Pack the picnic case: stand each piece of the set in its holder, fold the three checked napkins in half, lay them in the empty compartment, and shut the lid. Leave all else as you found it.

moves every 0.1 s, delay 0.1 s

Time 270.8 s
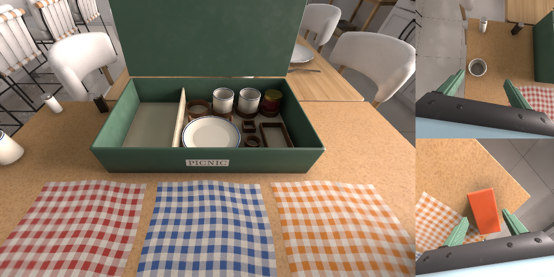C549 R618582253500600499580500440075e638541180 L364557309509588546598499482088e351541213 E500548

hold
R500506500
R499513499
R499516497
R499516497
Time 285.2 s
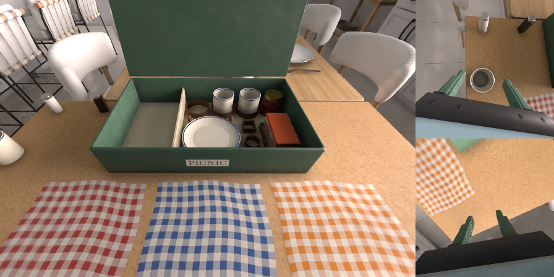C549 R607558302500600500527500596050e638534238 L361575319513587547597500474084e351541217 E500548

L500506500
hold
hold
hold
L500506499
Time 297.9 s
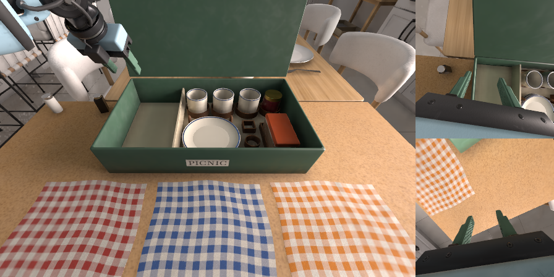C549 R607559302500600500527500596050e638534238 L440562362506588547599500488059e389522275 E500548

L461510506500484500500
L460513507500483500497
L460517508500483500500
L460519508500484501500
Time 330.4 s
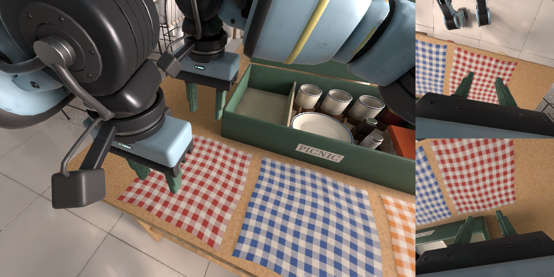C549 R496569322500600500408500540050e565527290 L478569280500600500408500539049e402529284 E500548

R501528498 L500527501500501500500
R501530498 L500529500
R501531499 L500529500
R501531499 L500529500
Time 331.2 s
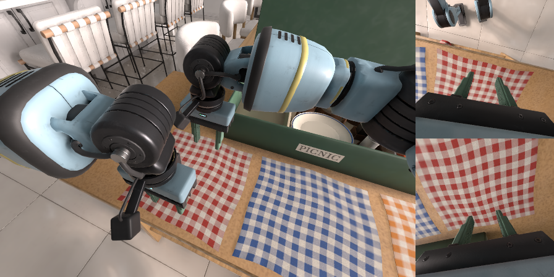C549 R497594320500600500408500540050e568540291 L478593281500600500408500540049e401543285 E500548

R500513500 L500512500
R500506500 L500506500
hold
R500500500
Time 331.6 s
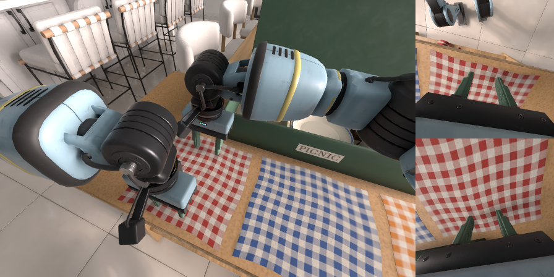C549 R497599320500600500408500540050e569543291 L478597281500600500408500540049e401546285 E500548

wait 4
L501500501
hold
R501500500
hold
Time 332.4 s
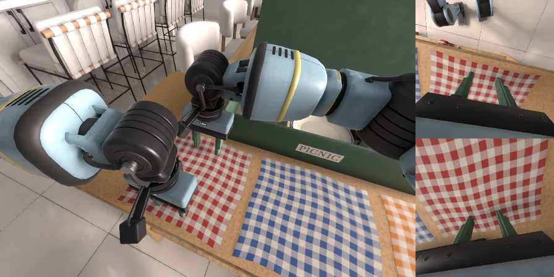C549 R497599320500600500408500540050e569543291 L479597281500600500408500540049e401546285 E500548

hold
hold
R500502500 L500502500
R500503501 L500503500
R500504501 L500503500
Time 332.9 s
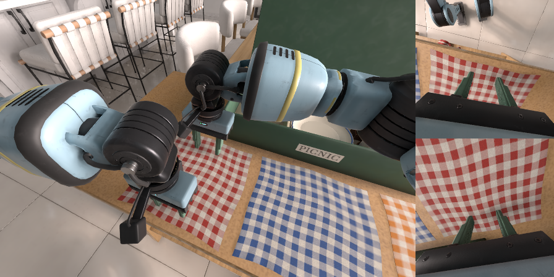C549 R497599320500600500408500540050e569543291 L479598281500600500408500540049e401546285 E500548

R500504500 L500502500
R500503500 L500502500
R500503500 L500503500
R500503500 L500503500
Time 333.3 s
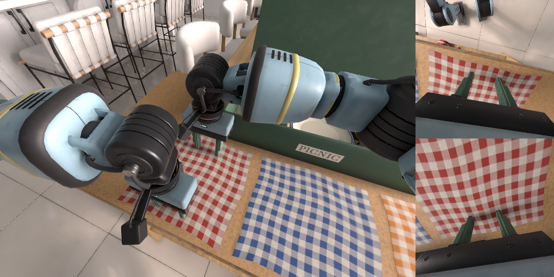C549 R497601320500600500408500540050e569544291 L479599281500600500408500540049e401547285 E500548

R500503500 L500503500
R500504500 L500503500
L500503500
L500503500
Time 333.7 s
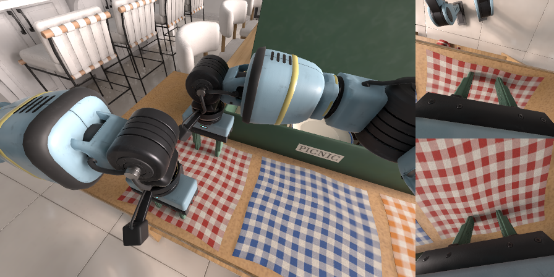C549 R497602321500600500408500540050e569545291 L479600281500600500408500540049e401548285 E500548

R500503500500500500496 L500503500500500500497
hold
R500503500500500501495
hold
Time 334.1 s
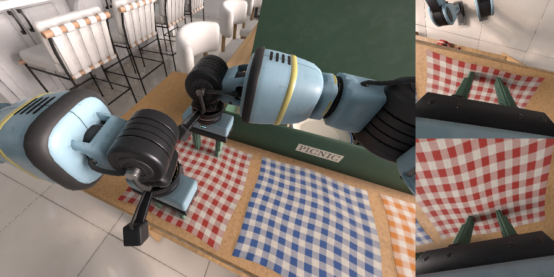C549 R497602321501600500408500540050e568545291 L479600281500600500408500540047e401548285 E500548

hold
hold
R498504500500500500495 L499503500500500500494
hold
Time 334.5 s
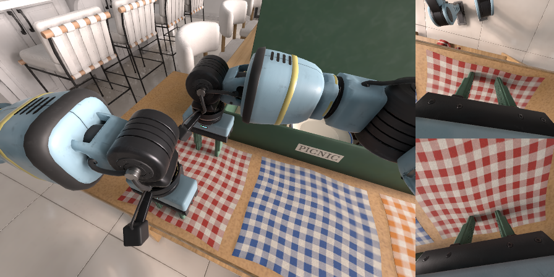C548 R497602321500600500408500540045e569545291 L479600281500600500408500540046e401548285 E500548

R499503500
R499503500500500501500
R499503500500500501496 L500503500500500501495
hold
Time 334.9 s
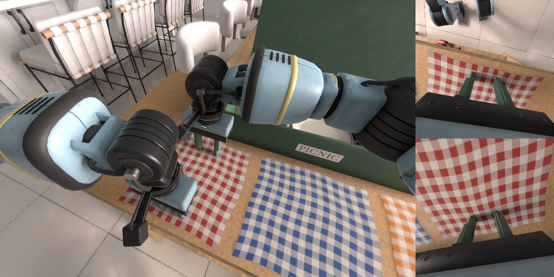C549 R497602321500600500408500540041e568545291 L478600281501600500408500540041e400548285 E500548

hold
hold
R499503500500500500495 L499503501500500500496
hold
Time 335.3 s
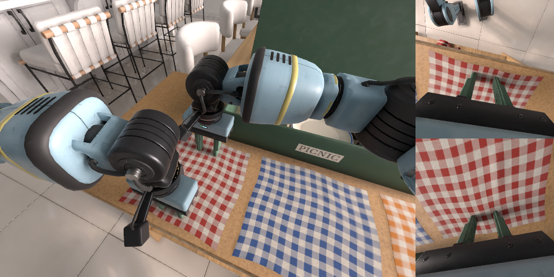C549 R497602320500600500408500540033e568545291 L479600281500600500408500540034e401548285 E500548

hold
hold
R499504501500500501495 L499503501500500501495
hold
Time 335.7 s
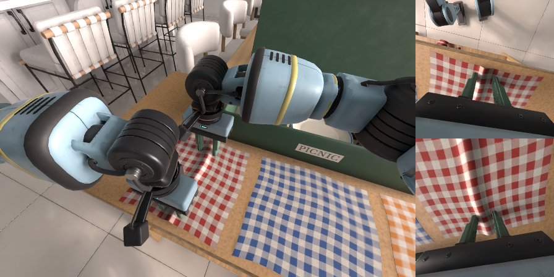C548 R497602320501600500408500540029e568545291 L479600281500600500408500540029e401548285 E500548

R499503500
hold
R499503501500500500495 L499503500500500500495
hold
hold
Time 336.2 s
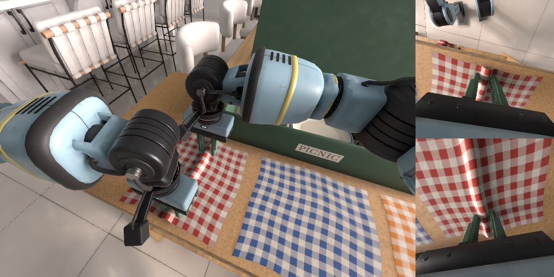C548 R497602320501600500408501540025e568545291 L479600281500600500408500540025e401548285 E500548

hold
R499504500500500501496 L499503500500500501495
hold
hold
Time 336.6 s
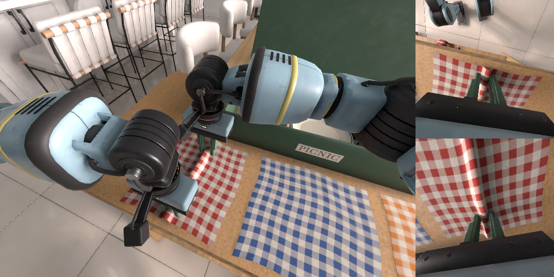C548 R497602320500600500408500540021e568545291 L479600281500600500408500540020e401548285 E500548

R499503501
R499503501500500500495 L499503501500500500496
hold
hold
hold
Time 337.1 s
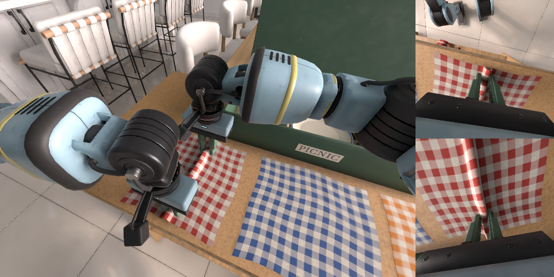C548 R497602321500600500408501540017e568545291 L479600281500600500408500540017e401548285 E500548

R499503500500500500495 L499503500500500500494
hold
hold
R500504500
R500504500500500501496 L499503500500500501497
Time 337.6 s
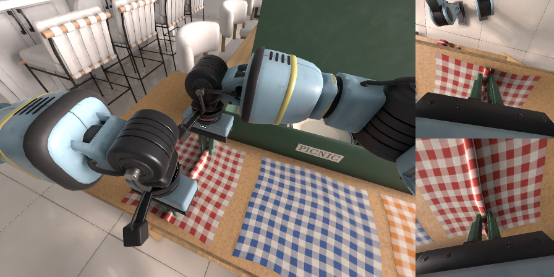C549 R497602320501600500408501540013e568545291 L479600281501600501408500540012e401548285 E500548

R500503500 L499503500499500501497
hold
L499504500500500500500
R499504500500500500496 L499503500500500500495
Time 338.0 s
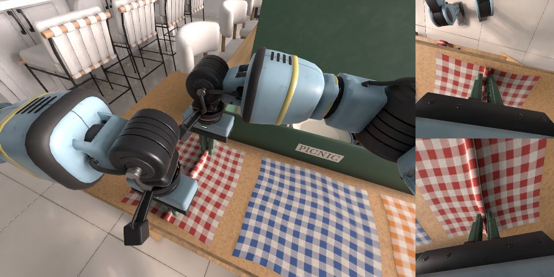C549 R497602320500600500408500540010e569545291 L479600281500600500408500540011e401548285 E500548

hold
R499503501
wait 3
L500504500
hold
hold
R499504500
hold
hold
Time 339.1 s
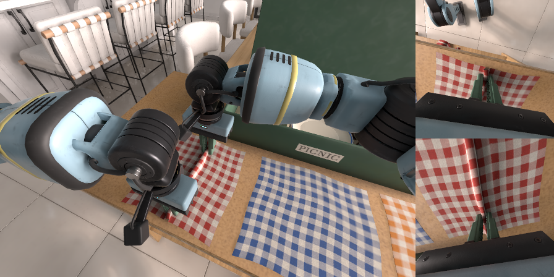C548 R497602321500600500408500540010e568545291 L479600281500600500408500540010e401548285 E500548

R499502500 L499501500
R499499500 L499499500
R499496500 L500496500
R500492500 L500492500
R501488500 L500488500
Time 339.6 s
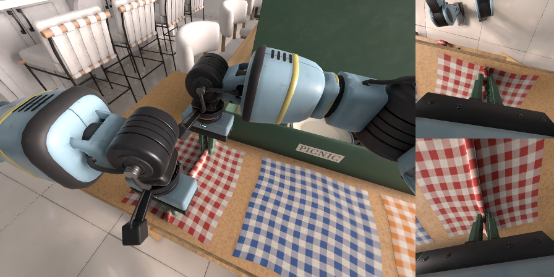C549 R497600320500600500408500540010e569544291 L479599281500600500408500540010e401548285 E500548

R500486500 L500486500
R500483500 L500483500
R500480500 L500480500
R500478500 L500478500
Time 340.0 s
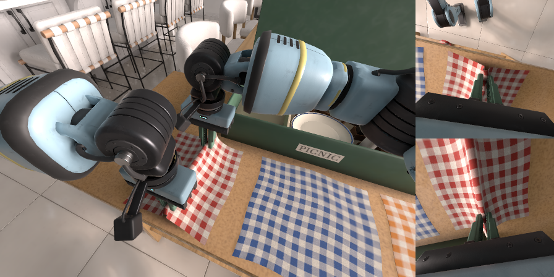C549 R497593320500600500408500540010e569541291 L478592281500600500408500540010e401544285 E500548

R499476500 L500476500
R500474500 L500474500
R500472500 L500472500
R500470499 L500470500
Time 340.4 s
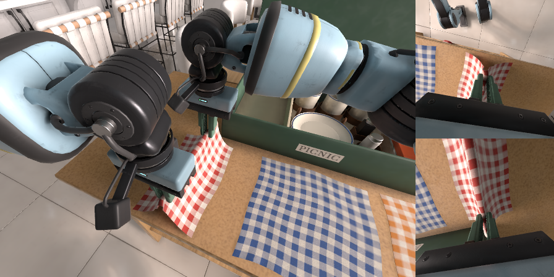C549 R497582320500600500408500540010e568536291 L478581281500600500408500540010e402539285 E500548

R500469499 L500469500e503480499
R500469500 L501469500e501474497
R500468500e497490498 L501469500e500468494
R500468500e496478496 L500469500e500471493
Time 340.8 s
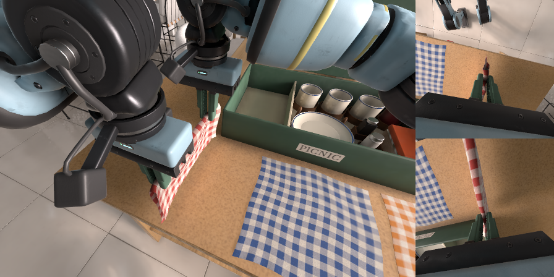C549 R497568320500600500408500540010e567529290 L479567281500600500408500540010e402529284 E500548

R500470500e498469492 L500469500
R499470500e497472492 L500471500
R500475499 L500474500
R500478500 L500478501
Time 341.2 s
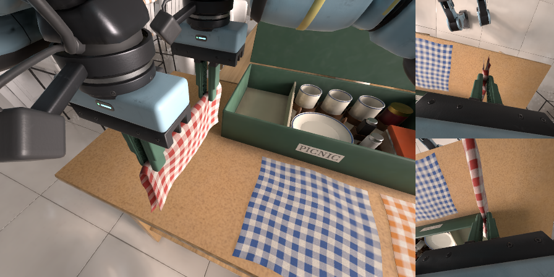C549 R497555320500600500408500540010e565518288 L479554281500600500408500540010e403519282 E500548

R500483500 L500484500
R500488500 L500489500
R500492500 L500492500
hold
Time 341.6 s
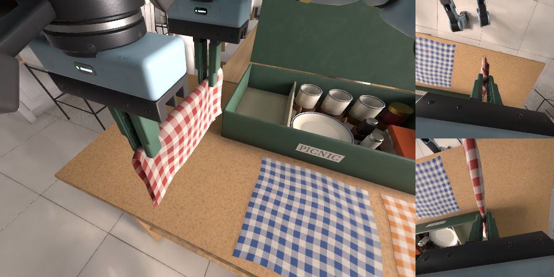C549 R497548320500600500408500540010e563514286 L478547281500600500408500540010e404515281 E500548

L500499500
hold
R500500500
hold
